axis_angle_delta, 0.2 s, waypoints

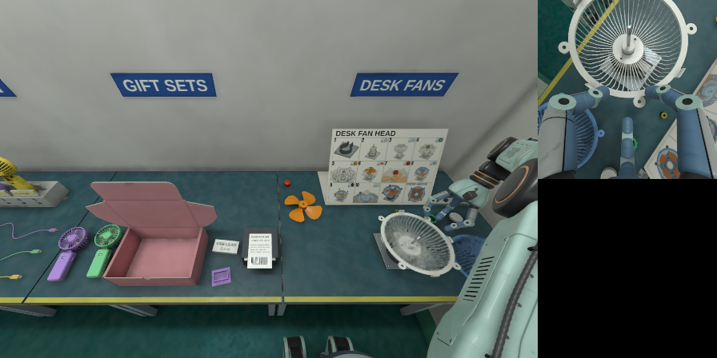R 392 -350 140, -27 41 -87, 96 15 -23, 58, tips 0 -37 146, 32 18 146, -32 19 146. Base. Camera 52 210 708, 67 0 -74, 0 -100 0

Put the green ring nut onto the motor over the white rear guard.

position: 1.2 -1.6 0.0; rotation: -0.05 -0.55 0.83 8.9; thumb: 0.0 0.0 0.0; index: 0.0 0.0 0.0; middle: 0.0 0.0 0.0
